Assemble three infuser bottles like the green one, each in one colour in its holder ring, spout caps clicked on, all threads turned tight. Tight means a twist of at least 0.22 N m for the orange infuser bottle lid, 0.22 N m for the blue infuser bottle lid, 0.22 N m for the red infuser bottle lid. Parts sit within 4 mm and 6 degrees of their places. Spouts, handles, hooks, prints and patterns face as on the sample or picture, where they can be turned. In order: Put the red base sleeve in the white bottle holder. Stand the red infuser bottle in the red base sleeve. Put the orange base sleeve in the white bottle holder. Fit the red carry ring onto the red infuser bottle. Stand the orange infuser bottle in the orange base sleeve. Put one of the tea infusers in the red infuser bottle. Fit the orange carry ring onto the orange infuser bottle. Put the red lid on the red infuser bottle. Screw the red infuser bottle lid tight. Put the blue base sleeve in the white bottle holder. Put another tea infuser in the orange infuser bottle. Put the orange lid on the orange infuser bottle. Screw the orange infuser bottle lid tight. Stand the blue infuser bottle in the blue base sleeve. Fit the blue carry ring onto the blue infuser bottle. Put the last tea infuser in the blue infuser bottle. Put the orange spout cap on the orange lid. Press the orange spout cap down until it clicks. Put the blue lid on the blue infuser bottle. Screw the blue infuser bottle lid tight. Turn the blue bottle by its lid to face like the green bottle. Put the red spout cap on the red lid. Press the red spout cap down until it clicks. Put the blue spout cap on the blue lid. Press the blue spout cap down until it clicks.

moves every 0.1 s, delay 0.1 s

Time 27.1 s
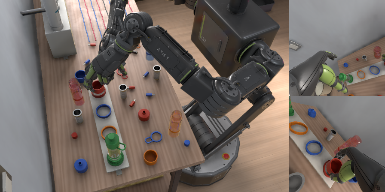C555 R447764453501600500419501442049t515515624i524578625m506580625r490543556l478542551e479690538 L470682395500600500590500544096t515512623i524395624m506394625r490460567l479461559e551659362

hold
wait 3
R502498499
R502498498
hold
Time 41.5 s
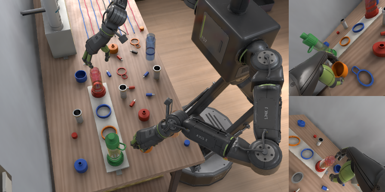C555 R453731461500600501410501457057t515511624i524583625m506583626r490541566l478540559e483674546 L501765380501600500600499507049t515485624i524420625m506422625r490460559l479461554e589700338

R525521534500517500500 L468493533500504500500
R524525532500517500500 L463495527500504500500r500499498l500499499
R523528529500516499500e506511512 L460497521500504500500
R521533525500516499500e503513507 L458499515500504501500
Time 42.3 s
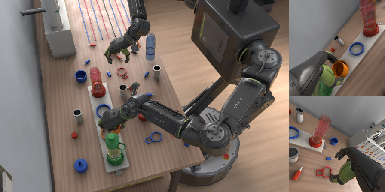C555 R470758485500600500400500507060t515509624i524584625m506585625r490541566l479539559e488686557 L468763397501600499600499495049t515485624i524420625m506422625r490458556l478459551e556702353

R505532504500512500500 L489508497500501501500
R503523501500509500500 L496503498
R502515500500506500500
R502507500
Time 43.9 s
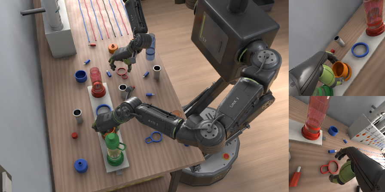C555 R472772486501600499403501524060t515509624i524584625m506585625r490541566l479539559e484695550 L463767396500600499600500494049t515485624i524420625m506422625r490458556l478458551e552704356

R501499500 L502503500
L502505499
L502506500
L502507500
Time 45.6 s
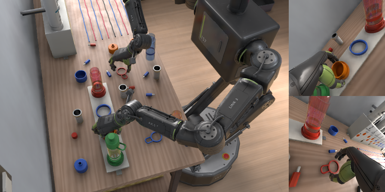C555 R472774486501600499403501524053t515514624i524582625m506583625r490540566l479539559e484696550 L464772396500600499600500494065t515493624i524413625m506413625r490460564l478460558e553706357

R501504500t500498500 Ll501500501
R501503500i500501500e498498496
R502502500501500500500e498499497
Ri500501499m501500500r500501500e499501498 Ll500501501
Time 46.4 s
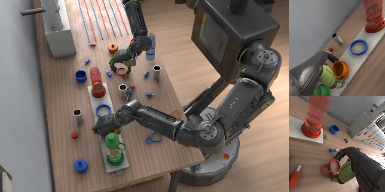C555 R472776486500600500403500524054t515512624i524581625m507581625r490540566l479539559e484696548 L464772396500600499600500494065t515493624i524413625m506413625r490460566l478461560e553706357

R501500500t500505500i500495500m500496500
hold
Ri500495500m500496500
Rt500505500i500496500m500496500
Ri500496500m500496500
Rt500499500i500496500m500496500
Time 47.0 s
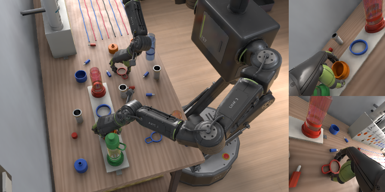C555 R472776486501600500403501524046t515515624i524576625m506577625r490540566l479539559e484696548 L464772396500600499600500494065t515493624i524413625m506413625r490460566l478461560e553706357

Rt500503500i500500501m499500500
Rt500506500i500499500m500499500r500500498l500501498
Rr500500497
Rt500507500i500499500m500498500l500500497
Ri500498500m500497500r500500497l500500498
hold
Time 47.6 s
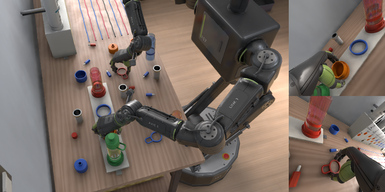C555 R472776486501600500403501524045t515515625i524575625m506576625r490540563l479539557e484696548 L464772396500600499600500494065t515493624i524413625m506413625r490460566l478461560e553706357

Ri500497499r500501497l500501498
R501499500 L501498500
R501491500500499500500 L501491500500502500500
R501480499500497500500 L503482500500504500500t500494500i500505500m500505500
R499468497500494501500 L509474500500507500500
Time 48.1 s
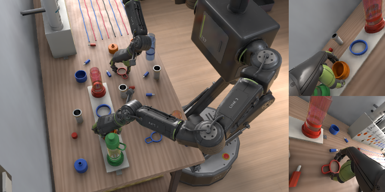C555 R472774486501600500403501524045t515516625i524575625m506576626r490541560l478540555e484695549 L464770396500600499600500493065t515493624i524413625m506413625r490460566l478461560e553706357

R497460493500490501500e504480511 L518470500500511500500i500505500m500505500
R493455488500486500500e504476510 L528471500500514500500t500496500i500504500m500505500
R489453483500484500500e504476506 L536474501500517500500t500497500i499502500m500502500l500499499e512491489
R485454479500484500500e502477501 L540477501501517500500i500502500m500502500e528484480
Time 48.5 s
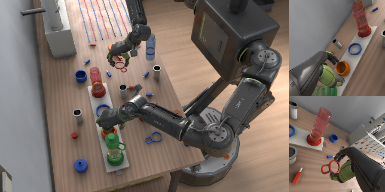C555 R470759484500600500400500509044t515516625i524575625m506576626r490541560l478540555e486687554 L471759396500600499597500477053t515487624i524419625m506419625r490460566l478461560e558699351

R483457476500485500500 L542480501501517500500t500496500i500503500m500502500r500500499e530486481
R481459473500485500500 L542480501501517500500t500501500i500501500m501500500r500500501l501500500e530489484
R479463470500484500500 L543480502500518499500t500496500i500502500m500502500r500500499l501500500
R477469467500484500500 L543482502500518499500t500501500i500499500m501500500r500500501
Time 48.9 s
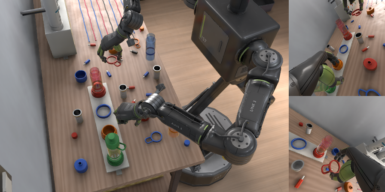C555 R462740473500600500401500485044t515516625i524575625m506576626r490541560l478540555e486678552 L488749397499600500588500453047t515484624i524422625m506421625r490460565l478460559e571694343

R475475465500485500500 L543482502500517499500
R476486467500486501500 L543483502501517499500i500499500l500500501
R479496472499488501500 L544484502501518500500
R487504482499492500500 L544485502500518500500m499500500
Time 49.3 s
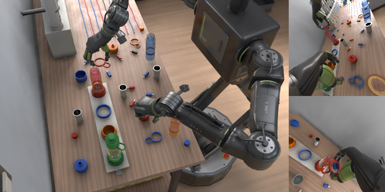C555 R451730458501600501407501463044t515516625i524575625m506576626r490541560l478540555e482673543 L506741398500600500573500432048t515485624i524421625m507421625r490460566l479461559e585691338

R494508491500495500500 L544487503500517499500
R498506497t501506499i499498500m500497499 L539490503500515499500
L533494502500512499500
R500500501499500501500 L524500501500509499500
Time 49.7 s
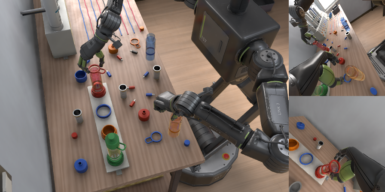C555 R447732452501600501411501454044t515516625i524575625m506576626r490541560l478540555e480675539 L525736399499600500553500415048t515485624i524421625m506421625r490460566l479461560e598689336

L514503501500506499500e506498500
L506503501500503499500
hold
R501499501
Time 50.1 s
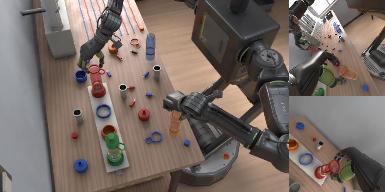C555 R447732452500600500411500454045t515516625i523575625m506576625r490541560l478540555e480675539 L532737399500600500545500411048t515485624i524421625m506421625r490460566l479461560e602689336

hold
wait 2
R501499501
R501499502 L500499501
hold
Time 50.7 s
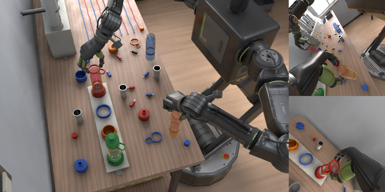C555 R447732453500600500411500454045t515516625i523575625m506576625r490541560l478540555e480675540 L532737399500600500545500411048t515485624i524421625m506421625r490460566l479461560e602689336

hold
L501499501
hold
R501500500501499500500
R501502500502498500500t499506499i500497500
R501503500
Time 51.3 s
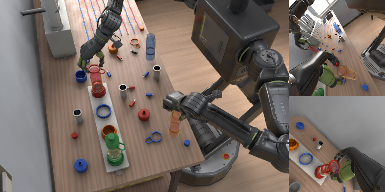C555 R447732453500600500411500454045t515516625i523575625m506576625r490541560l478540555e480675540 L532737400500600500545500411048t515485624i524421625m506421625r490460566l479461560e602689336

R501503501e500497499
R501502501e500497498
R501502500
R501502500
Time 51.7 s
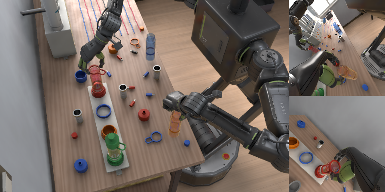C555 R447734453501600502412501453044t515516624i524575625m506576625r490541560l478540555e480675539 L531737400500600500545500411048t515485624i524421625m506421625r490460566l479461560e602689336

hold
R500499501
hold
R501499501
R501501501
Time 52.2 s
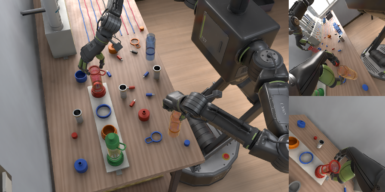C555 R447735453501600502412501453044t515516624i524575625m506576625r490541560l478540555e480675539 L532737400500600500545500411048t515485624i524421625m506421625r490460566l479461560e602689336

R501505501499501499500
R501508501498501499500
R501509501
R501508501
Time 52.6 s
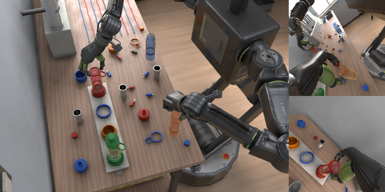C555 R447738453501600500411501454044t515516624i524575625m506576625r490541560l478540555e480677539 L532737400500600500545500411048t515485624i524421625m506421625r490460566l479461560e602689336

R501505501
R501503500t500503500i500499500m500498500
R501501500t500501500i500499500m500499500
Rt500498500i500502500m500502500
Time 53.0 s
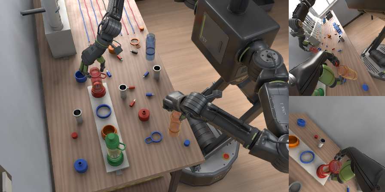C555 R447740453501600500411501454045t514515624i524575625m506576625r490541560l478540555e480678539 L532737400500600500545500411048t515485624i524421625m506421625r490460566l479461560e602689336

Rt500496500i500505500m500505500
Rt500494500i500509500m500508500r500500502l500500501
Rt500496500i500507500m500506500l500499502
Rm500503500r500500503l500499504
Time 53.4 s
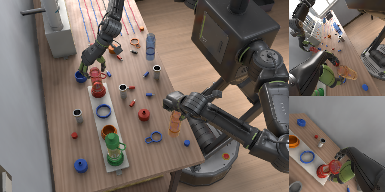C555 R447740453501600500411501454056t514511624i524582626m506582625r490541561l478540555e480678539 L532737400500600500545500411048t515485624i524421625m506421625r490460566l479461560e602689336

Rl501499503 L501502501
Rt501500500r500500502l500500502 L501506501
Rr500500502l500500502 L501510501t500497500i500502500m500501500r500500499l500500499
Rl500500501 L501513501t500491499i499504499m500504499r500500498l500500498
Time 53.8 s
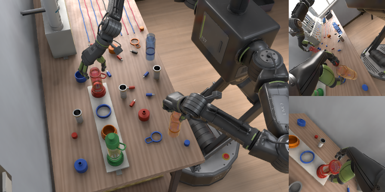C555 R447740453501600500411501454059t515510624i524584625m506584625r490541564l479539558e480678539 L532739400500600500545500411048t515485624i524421625m506421625r490460566l479461560e602690336

L501512501t500495500i500505500m500505500r500500499l500501500
Rr500499501 L501508500t500496500i500504500
L501504500t500498501i500504501m500504501r500500501
L501501501t500497500i500504500m500504500
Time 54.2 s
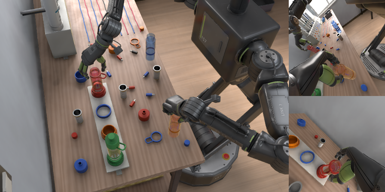C555 R447740453501600500411501454059t515510624i524584625m506584625r490541565l479539559e480678539 L532744400500600500545500411037t515479624i524427625m506426625r490460565l478461560e602691336

L501500501t500496500i500505500m500505500
Lt500501500i500500499m500505500
Lt500494499i500503499m500502499l501499499
Lt501487497i499505499m500504498r500500497l501499498
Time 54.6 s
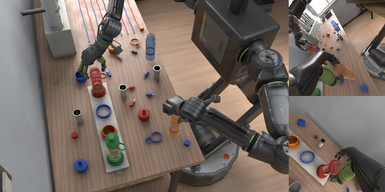C555 R447740453501600500411501454059t515510624i524584625m506584625r490540566l479539559e480678539 L532744400500600500545500411034t515479625i524429625m506430626r490460566l478462560e602692336

Lt501486497i499506499l501500497
R501495501 L501495500t502481495i499509498m500508497r500500497l501500497
R501486501500501500500 L500487501t502477493i499512497m500511496r500500497
R501479506 L492481501t502477493i499513497r500500497l501500497
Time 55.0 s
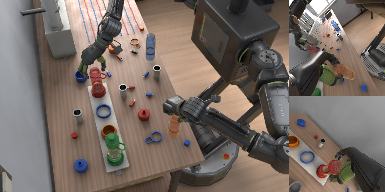C555 R447739453502600500411501454059t515510624i524584625m506584625r490540566l479539559e480678539 L532743400500600500545500411031t515476624i524429625m506430625r490460563l479461557e602691336

R501479517500501500500 L480480501t502476493r500500497
R501487530500502500500t500499500m500501500 L467481500t503473492i498515497m500513496r500500497l500500498
R503501542500503500500 L459484500t503470490i497516496m500515495r500499497l500500498e461495505
R506510548500503500500 L455488500t504467488i497518495m500516494l500499498e460495507
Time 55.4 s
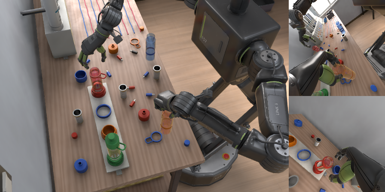C555 R447732462501600500410501456059t515510624i524584625m506584625r490540566l479539559e483676546 L521735399500600500545500411030t515475624i524430625m506430625r490460559l479461554e594690337

R510514550500502500500 L454490499r500499498e459496510
R512516549500502500500 L455492499l500499499e460497512
R514517547500503500500 L455492499m499516494r499499499l500499499e462496514
R516517545500503500500 L455493498
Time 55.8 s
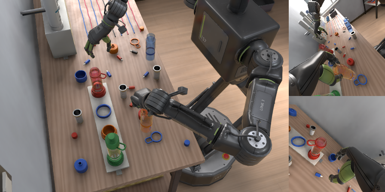C555 R451739484501600500408500460060t515509624i524584625m506585625r490540566l479539559e494681565 L500731399501600500545500411030t515475624i524430625m506430625r490459557l479460552e576688341

R518518544500503500500 L454494498
R520519543 L454497498r500499499l500499499
R521519542500502500500 L454497498
R523519541500503500500 L458499497
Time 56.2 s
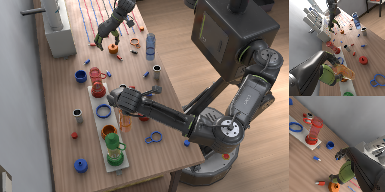C555 R459747503500600499407500463060t515509624i524584625m506585625r490540566l479539559e510687580 L479729398501600500545500411030t515475624i524430625m505430625r490458556l478459551e559687349

R525520540501503500500 L464502497
R526520539501503500500e548507518 L474505498
R528521538500503500500e551507515 L484507498
R530521535500502500500e550504511 L493505498
